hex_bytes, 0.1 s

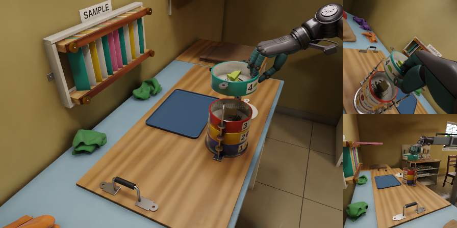R 243 366 687, -34 94 -2, -94 -34 -5, 3, tips 16 39 121, 20 60 122, 4 54 122, -12 55 119, -27 67 108. Base. Camera 640, -1 58 81, 100 2 0

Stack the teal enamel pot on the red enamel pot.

800800800800800800FFF800800800800800800800800800800800800800800800800800800
